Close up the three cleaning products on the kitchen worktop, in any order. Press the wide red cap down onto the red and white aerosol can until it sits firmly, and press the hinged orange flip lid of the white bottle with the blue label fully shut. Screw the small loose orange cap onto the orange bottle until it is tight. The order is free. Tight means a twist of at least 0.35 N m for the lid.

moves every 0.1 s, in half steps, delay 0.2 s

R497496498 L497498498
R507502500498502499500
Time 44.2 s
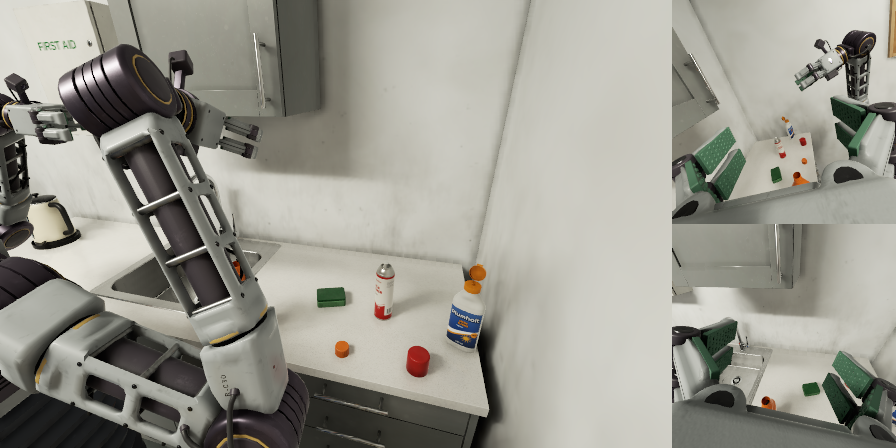C526 R451524384507529595594530484112e476599304 L377522408599508488488500401112e259593438

R525512502497504498494
R548524507496508500500
R567534509493510500495
R581542511491512499500
R588546511489514498495
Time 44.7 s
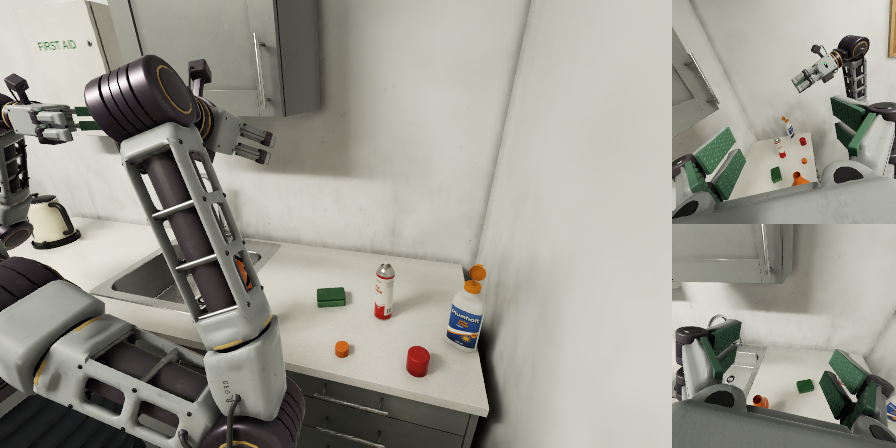C526 R461529386512533594593529478101e474604304 L377522408599508488488500401112e259593438

R590546512490516496500
R591548513490516496496
R592548511489516498500
R594546512489518498495e491508480
R594546512489518498500e494502480
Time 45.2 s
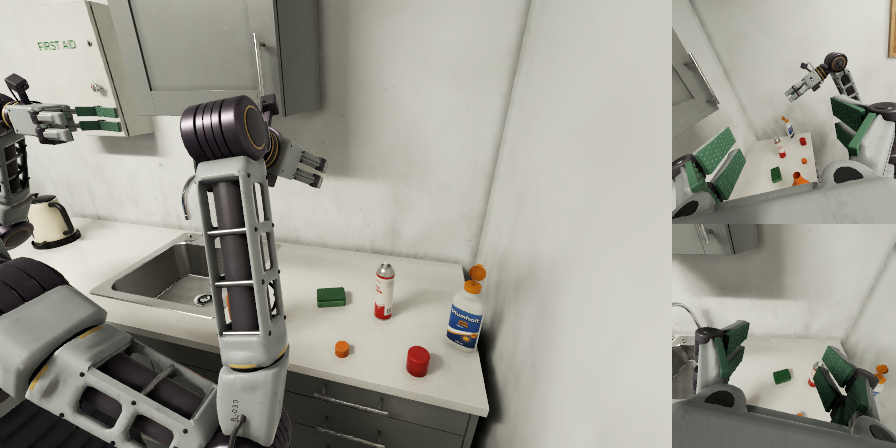C526 R489544390525542587589524462090e469612302 L377522408599508488488500401112e259593438

R592548511489516498495
R592546511490516496500
R593546514489516495496
R593546514488516497500
R592546511489516498496
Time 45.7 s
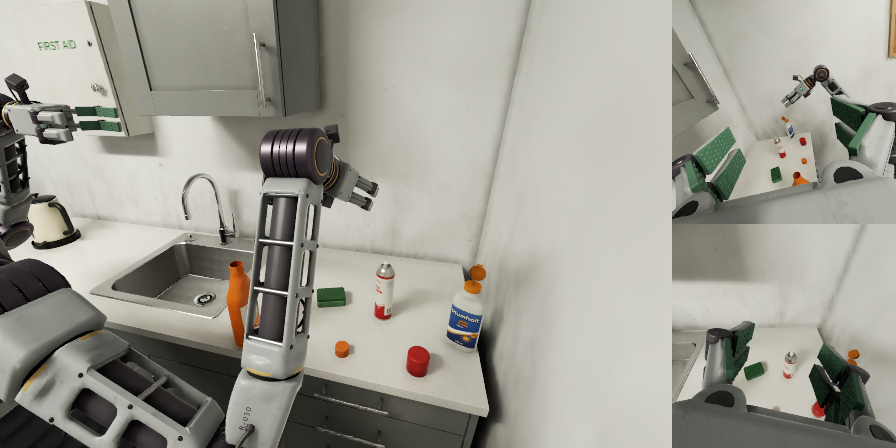C526 R512557393537549579584519449077e468612298 L377522408599508488488500401112e259593438

R592546511490516496500
R592546511490516496495
R592546511490516496500
R594544512490516496496
R594544512490516496500
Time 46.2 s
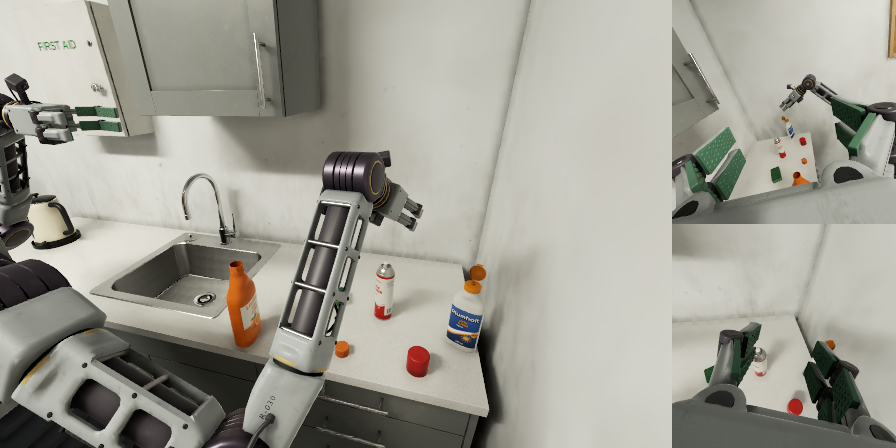C526 R538571397547556568577512437068e470607297 L377522408599508488488500401112e259593438

R592544511490516496496
R588542511490516496500
R583538510492516497500
R571530507493512496497
R559524504495510497496
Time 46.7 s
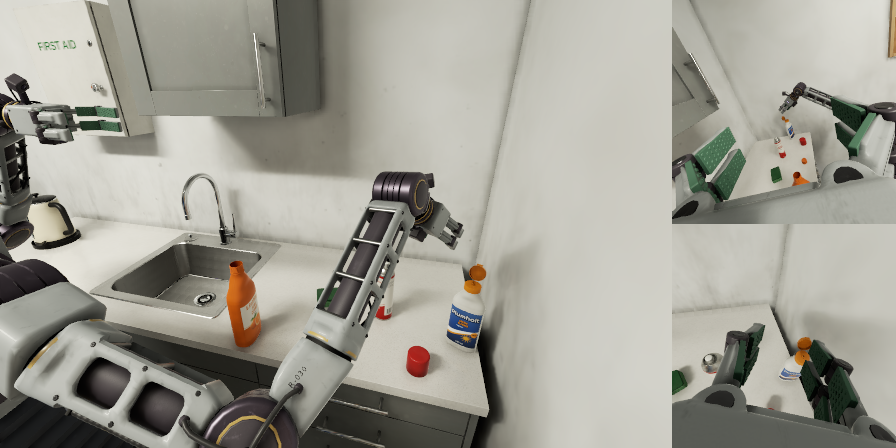C526 R563585401556562555567504426060e476596300 L377522408599508488488500401112e259593438

R543516503497508498500
R529508502497506498500
R514502500499504497500
R504496498
hold
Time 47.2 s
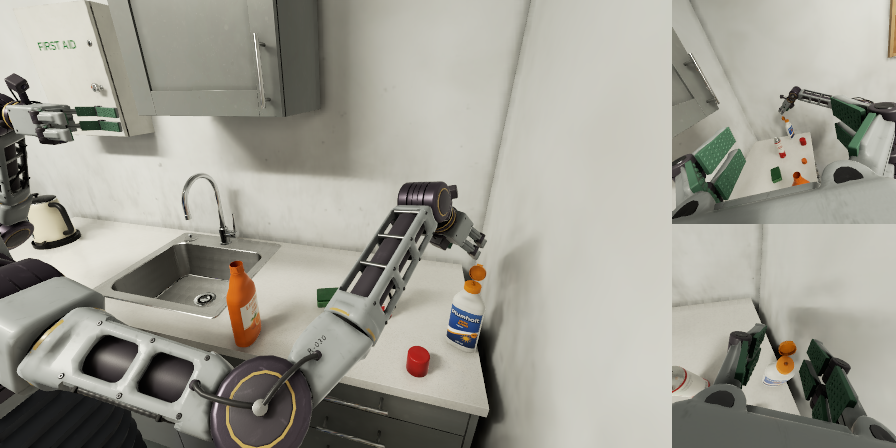C526 R575591402561563549563500422056e479588302 L377522408599508488488500401112e259593438

hold
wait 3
R492492497
R492490497
hold
hold
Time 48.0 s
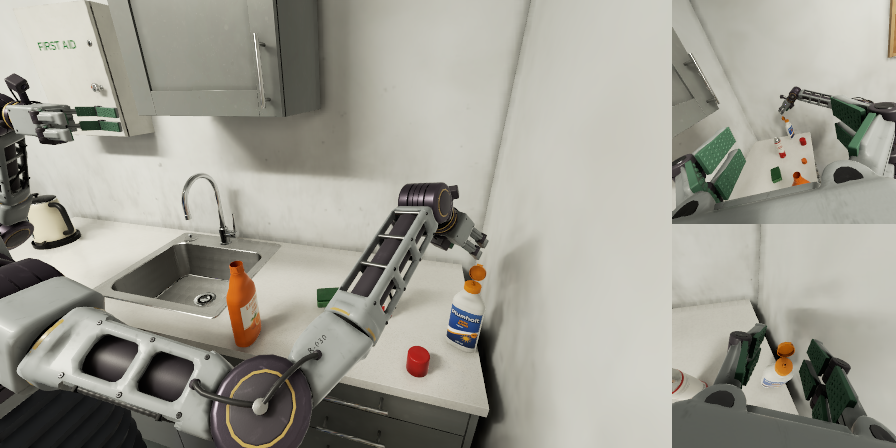C526 R575590402561563549562500422056e478589302 L377522408599508488488500401112e259593438

hold
R507498504500500500460
R519502512500500500460
R524502515500500500460
R522502514500500500460
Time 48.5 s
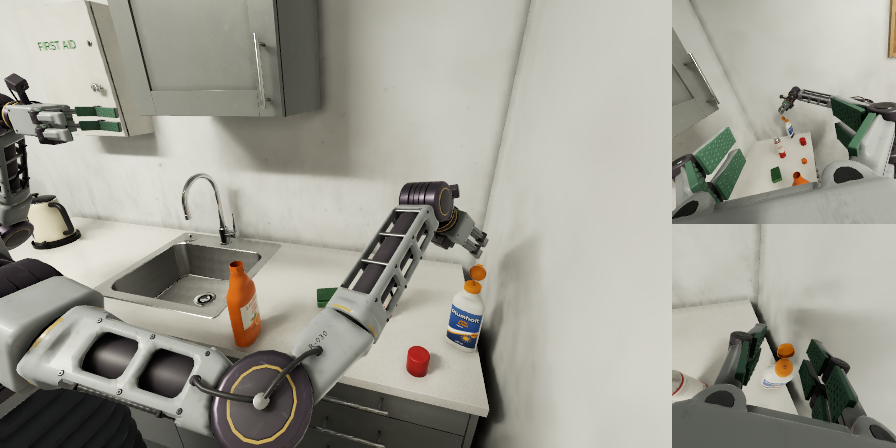C526 R577591404561563549562500422043e479585303 L377522408599508488488500401112e259593438

R520500513500500500476e508422505
R520500510
R520500506
R520500506
R517498511
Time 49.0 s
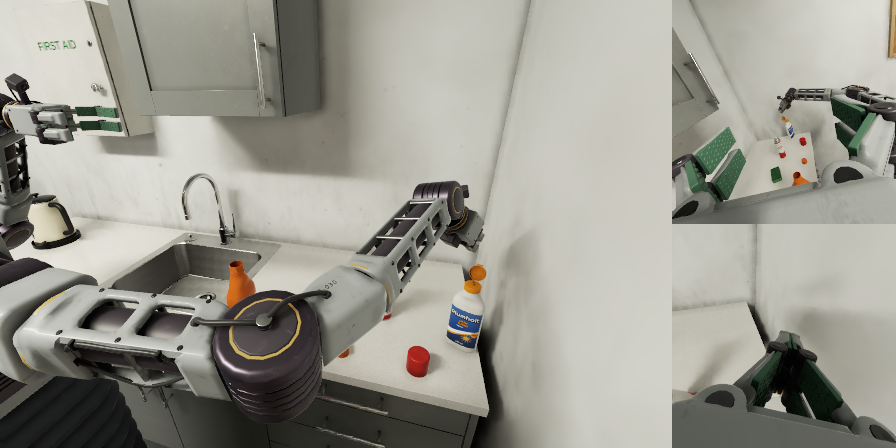C526 R585593408561563548562500422000e482564305 L377522408599508488488500401112e259593438

R516500515
R516500515
R518502516e496470554
R520504517501500498500e497474562
R520504517e497484564
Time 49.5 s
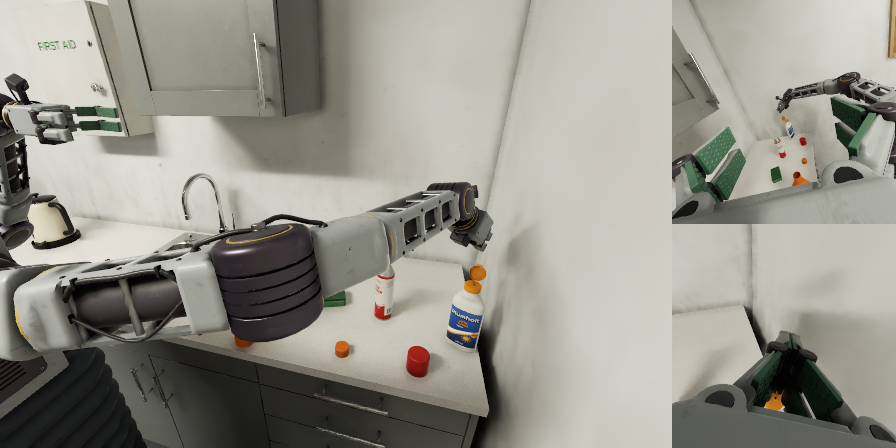C526 R592595413560563548562500422000e481549316 L377522408599508488488500401112e259593438

R521506516e497500564
R519514515e497508564
R516534512e498520563
R511544509e499526554
R502544504
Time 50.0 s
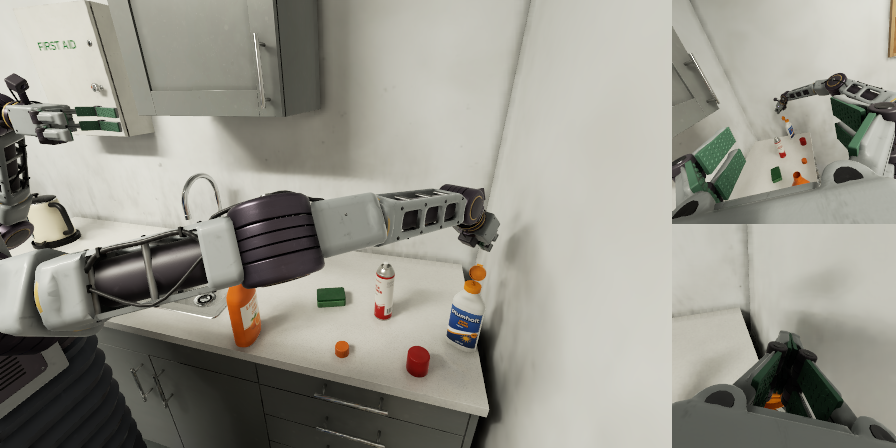C526 R598600417561563548562500422000e480549331 L377522408599508488488500401112e259593438

R497536498
R493528496
R493516493
R487502487
R481494481
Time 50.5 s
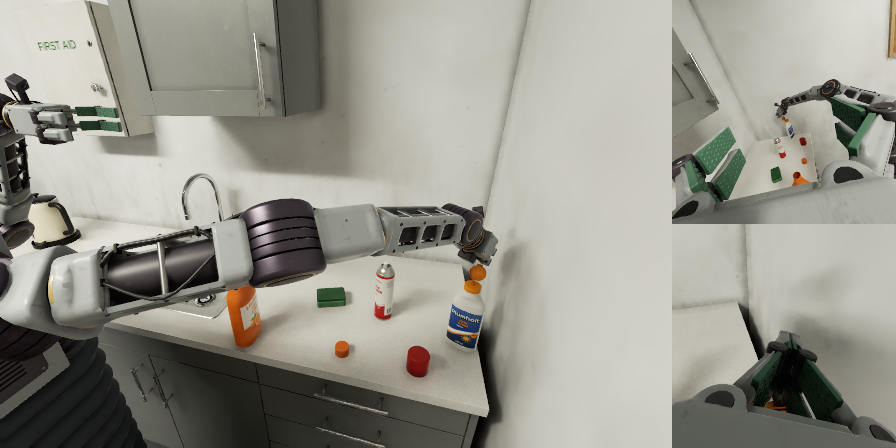C526 R599610417561563548562500422000e481553335 L377522408599508488488500401112e259593438

R479486477
R477484476
R477484476
R478484479
R478484479
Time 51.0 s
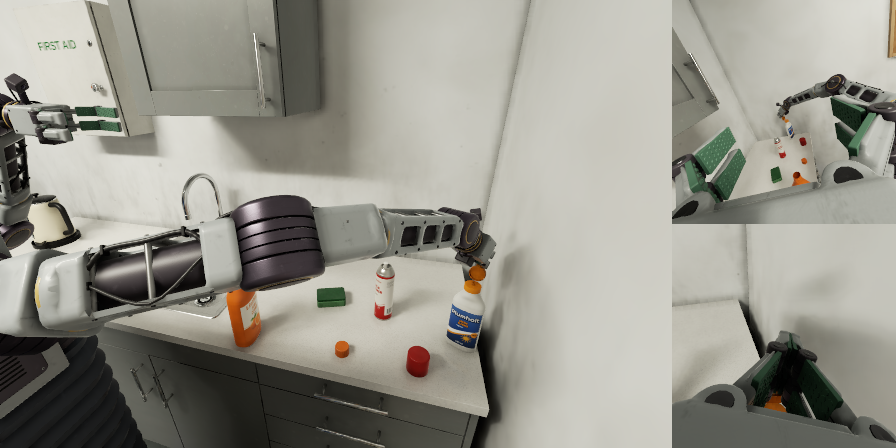C526 R595608413561563549562500422000e481548326 L377522408599508488488500401112e259593438

R479484477
R477486476
R477488476
R480494476e498498473
R480500476e500504474
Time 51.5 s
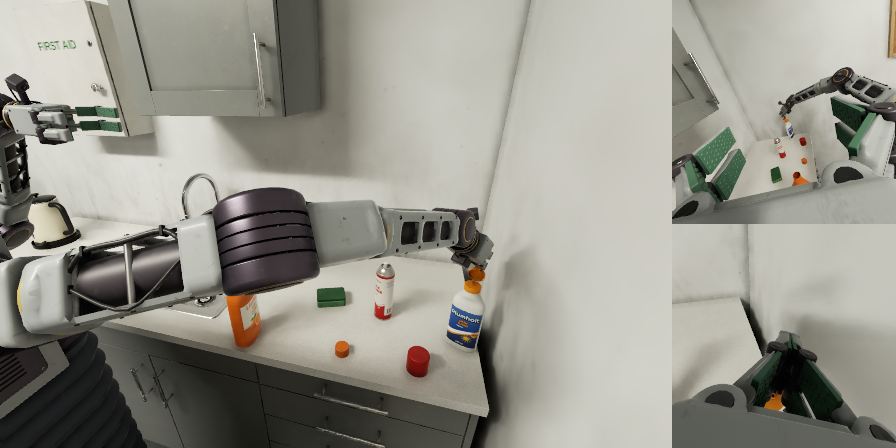C526 R590606408561563549562500422000e479543317 L377522408599508488488500401112e259593438

R479508477e498500480
R480510480e499496487
R481512485e499496494
R484512488e498496499
R488514490e502504501
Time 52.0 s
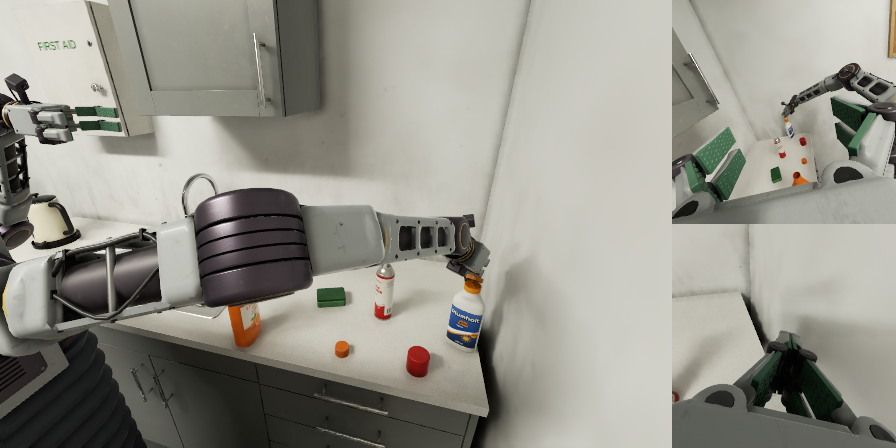C526 R586609403561563549563500422000e478541311 L377522408599508488488500401112e259593438

R490510494e502506504
R493510496e503508507
R495506497e502510504
Re504510505
hold
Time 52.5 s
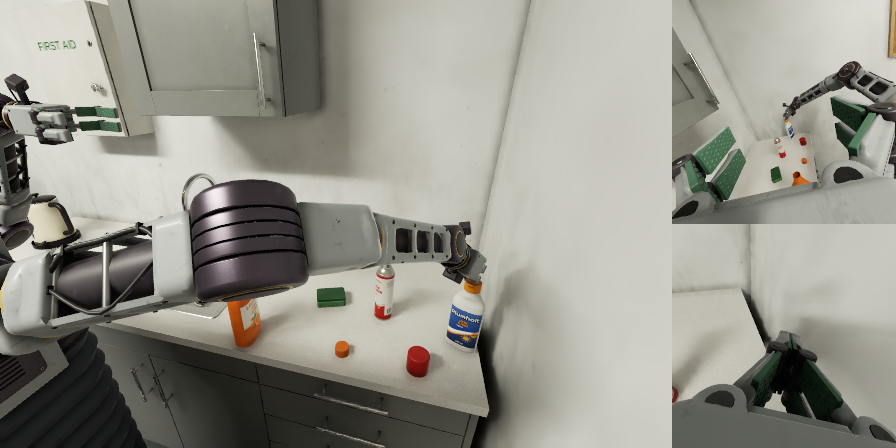C526 R585612402561562549563500422000e478540311 L377522408599508488488500401112e259593438

hold
R495486497499502502505
R490472494498502503515
R471482486496506507500
R446512473491512514523
R431538466491514514500 L492496497
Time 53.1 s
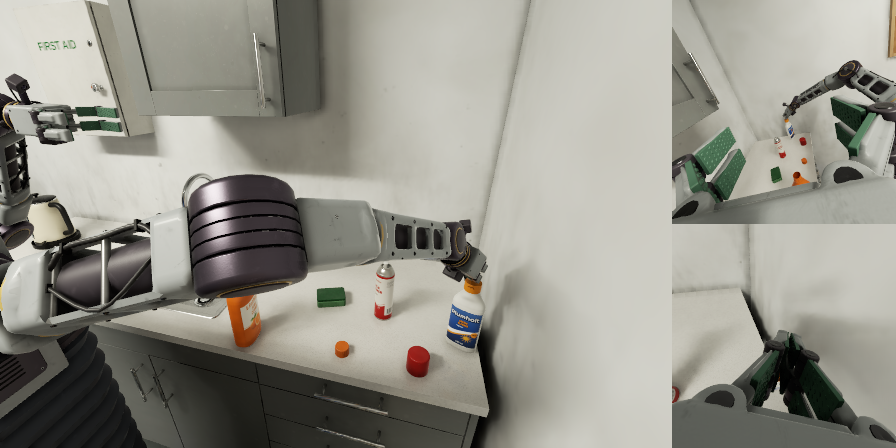C526 R584609402560564547561500421018e476535311 L377522408599508488488500401112e259593438

R428556464493512512518
R428568464493512512500e478458545
R430570465491512514522e479464555
R430570465491512514500e477470570
R430568465491512514520e474474586
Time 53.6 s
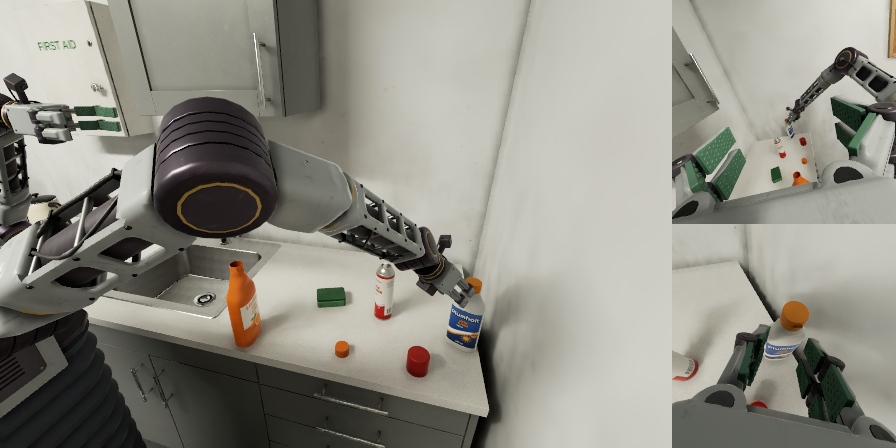C526 R566623393557574536552501414050e469519322 L377522408599508488488500401112e259593438

R431566466491512514500e473486592
R437558469494512513513e472496593
R445550475495510511500e479508574
R456540479495508508505e489510547
R466530483e498510522
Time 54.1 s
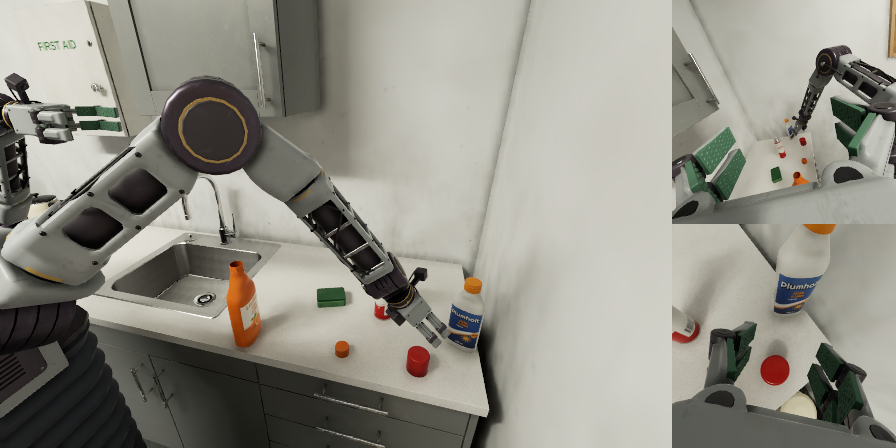C526 R550641384551582524542501409084e459515349 L377522408599508488488500401112e259593438

R474520486498504503500e501508513
R485508490e503506502
Re504504498
Re506504494
Re506504494
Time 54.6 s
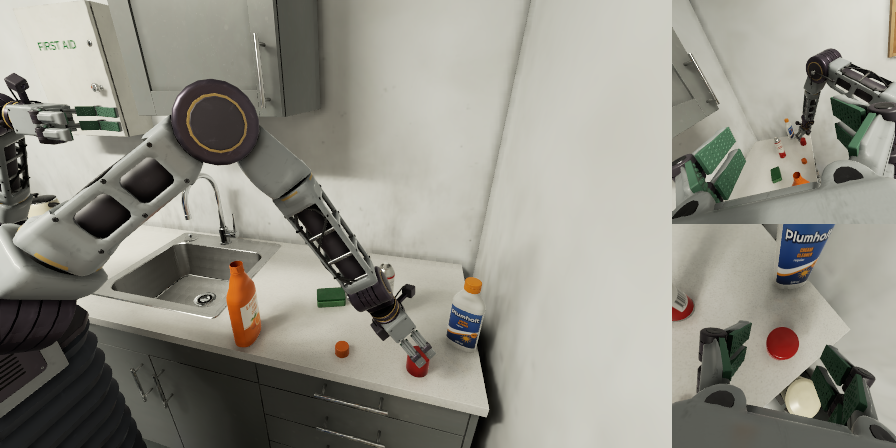C526 R544647381549585520538500407088e458516353 L377522408599508488488500401112e259593438

Re505504496
Re507506497
Re506504499
Re506504499
Re504506498
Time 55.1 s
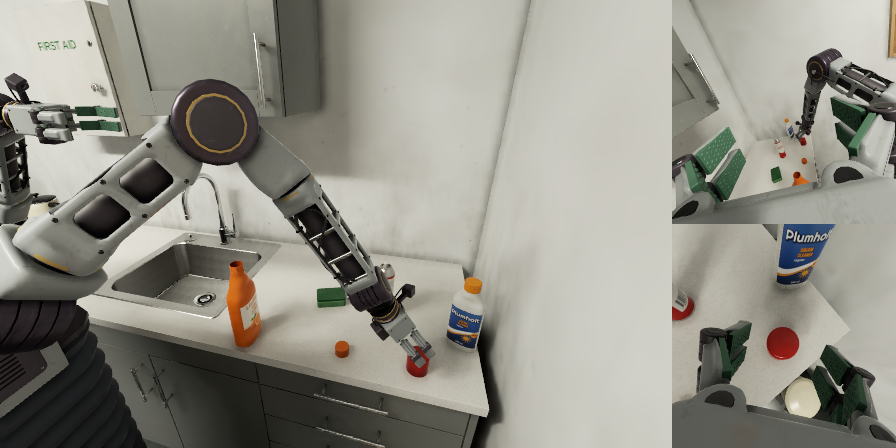C526 R544647381549585520538500408088e458516353 L377522408599508488488500401112e259593438

Re504506498
Re504504498
Re506504499
R497498498e506506499
Re506506499
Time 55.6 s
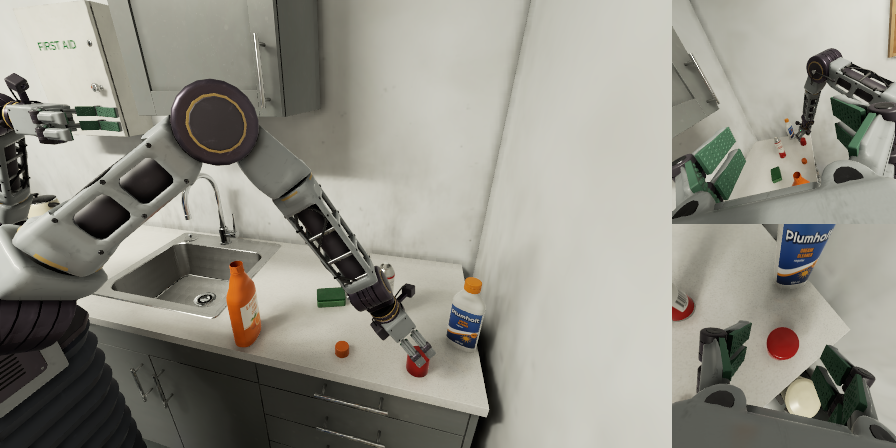C526 R544647381549585520538500408088e458516353 L377522408599508488488500401112e259593438

Re506504499
Re503504499
Re503504499
Re504504498
Re504502498
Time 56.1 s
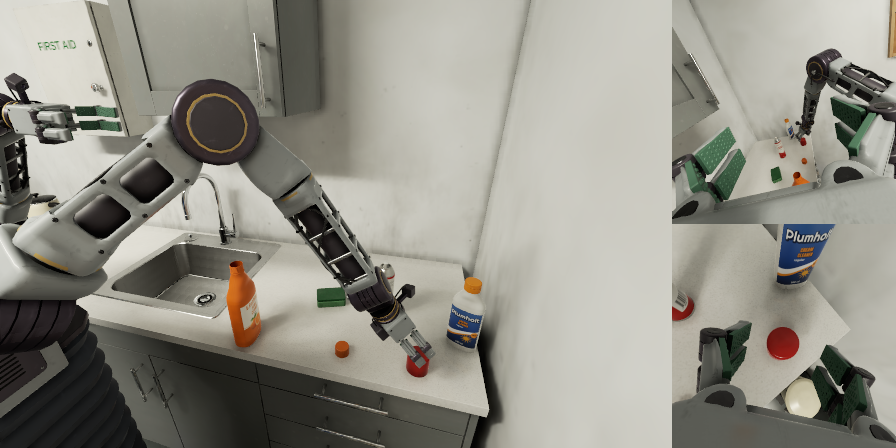C526 R544648381549585520538500408088e458516353 L377522408599508488488500401112e259593438

Re504504498
Re504504498
R498498499500500500497
R502510501
R506524502500500500494
R512542503
R517554506
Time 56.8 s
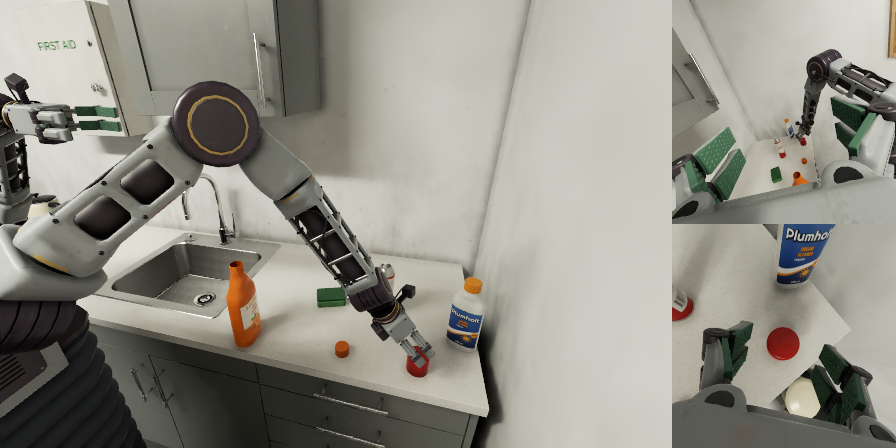C526 R544650382549585520538500408083e460519354 L377522408599508488488500401112e259593438

R515550507
R511538505500498500496
R506526502
R504516500
hold
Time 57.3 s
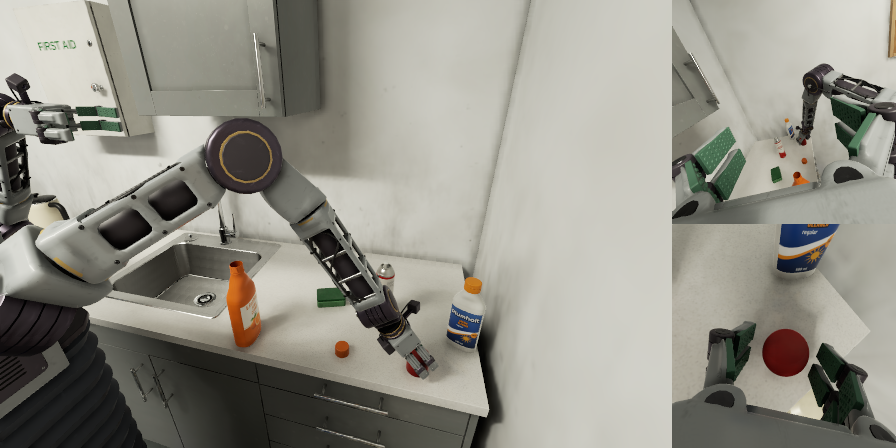C526 R549663383548585520538500408077e465530358 L377522408599508488488500401112e259593438

R498498499
hold
R497496498500500500468
R497496498
hold
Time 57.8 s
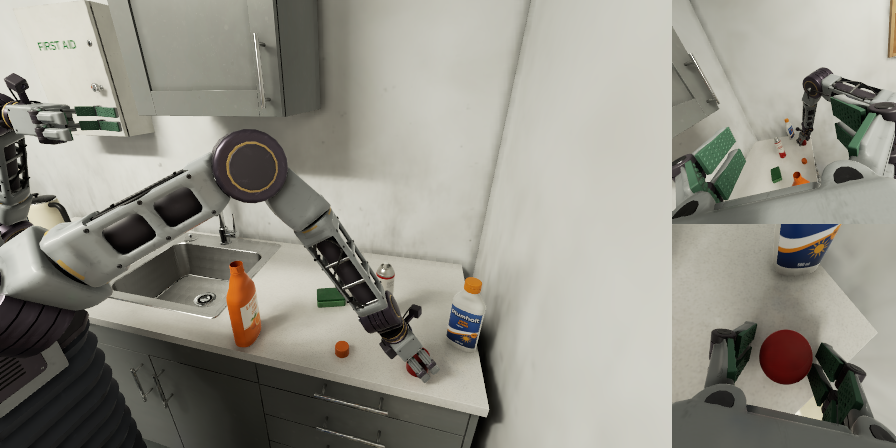C526 R550664383549585520539500408077e466531358 L377522408599508488488500401112e259593438

hold
hold
hold
hold
R497496498501500498492
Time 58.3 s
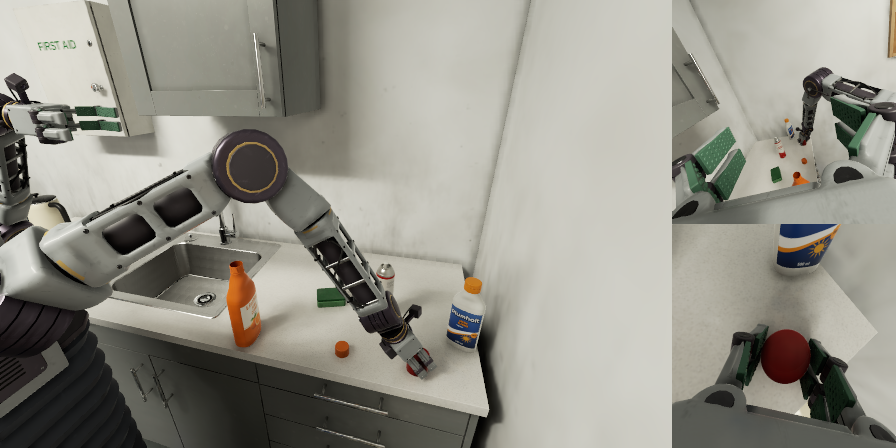C526 R550664383549585520539500408051e466531358 L377522408599508488488500401112e259593438

hold
hold
hold
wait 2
R498496499500500500504
R498494499
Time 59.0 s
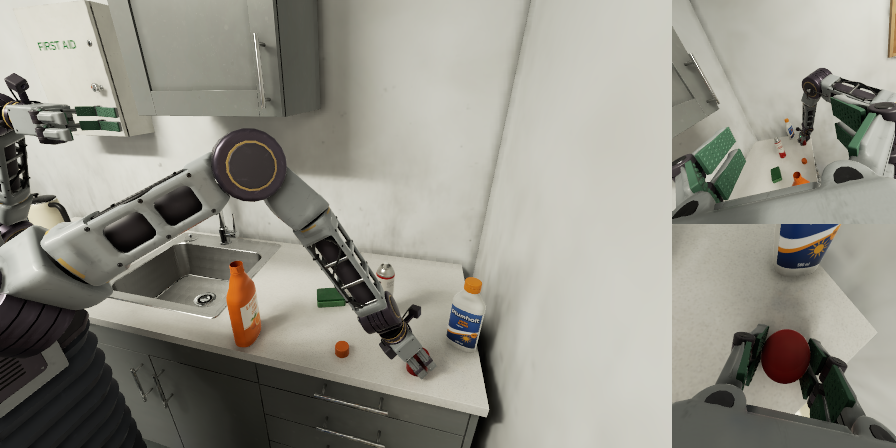C526 R550664383549585520539500408050e465531360 L377522408599508488488500401112e259593438

R497478498
R496458500
R495440504500498500500
R493434507500494500500
R494432510500494500500
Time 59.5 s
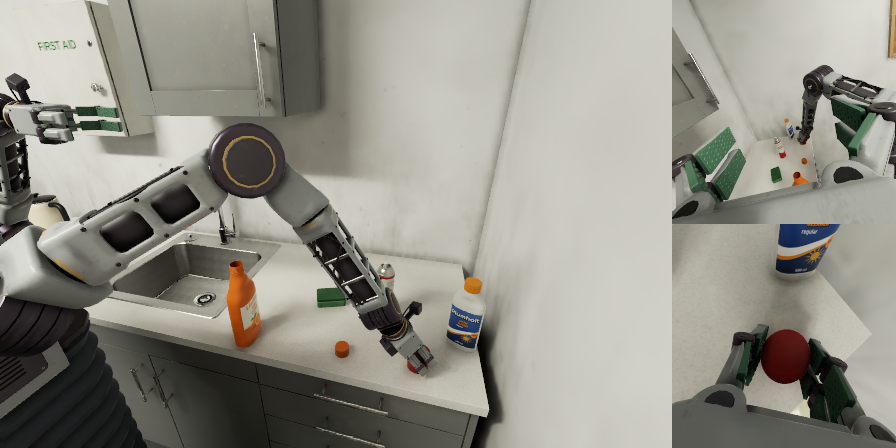C526 R550659384549585521539500408051e465525353 L377522408599508488488500401112e259593438

R491430514500494500500
R491428518500494500500e508476413
R491420522500494500500e505480413
R490410527500494500500e499482423
R486402534500492500500e495482437
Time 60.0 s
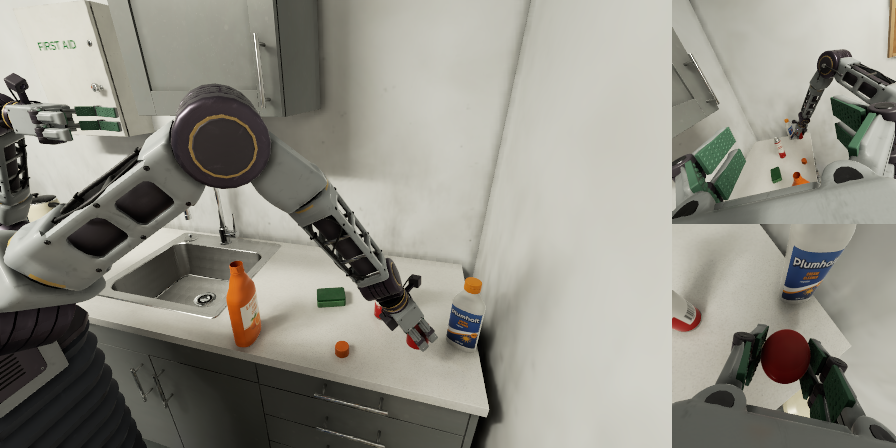C526 R548641388548585523544500410051e465516332 L377522408599508488488500401112e259593438

R483402541500490500500e493488451
R481410552500490500500e497494472
R478424564500488500500e501502491
R477440578500488500500
R471462588500488500500
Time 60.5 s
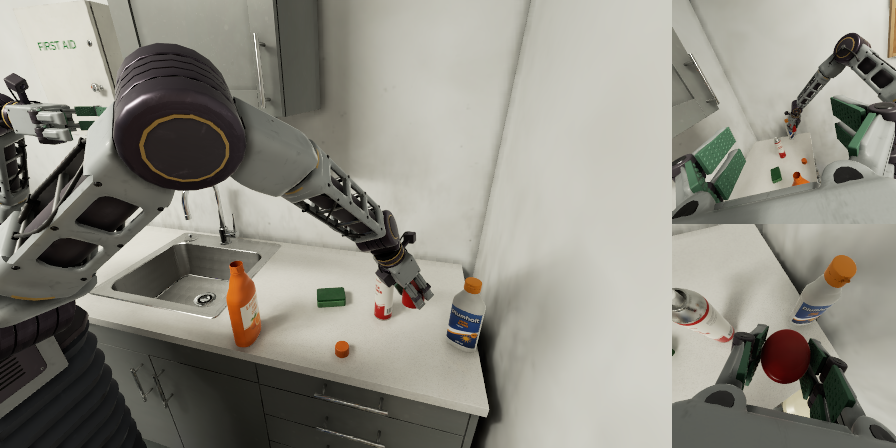C526 R545617400545585527552500414051e462511320 L377522408599508488488500401112e259593438

R470480592500488500500
R471490588500490500500
R473496577502492501500
R476496565503492499500
R480496547503494499500
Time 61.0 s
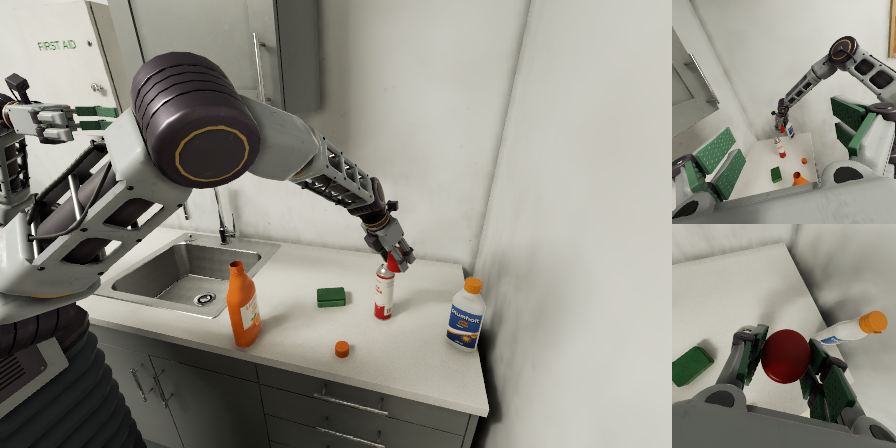C526 R538610423542585531560499420051e464514331 L377522408599508488488500401112e259593438

R485496531
R491496518500498500500
R495496508
hold
hold
